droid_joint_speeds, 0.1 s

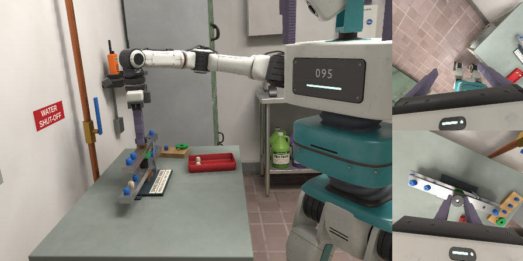R joints 108 68 -101 88 96 -95 -139, 468 -446 156, 0 -1 -100, -38 -93 0, 37. L joints 155 31 -119 79 141 -111 60, 381 205 455, 0 -1 -100, 29 -96 0, 128. Torso joints 364. Base. Camera 787 524 459, -46 -85 -27, -87 49 -6

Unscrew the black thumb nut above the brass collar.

[-0.06, 0.09, 0.12, 0.12, -0.09, 0.00, -1.71, 0.61, 0.01, 0.00, 0.00, 0.00, 0.00, -0.01, 0.00, 0.00, -0.002, 0.000, 0.000, 0.00]
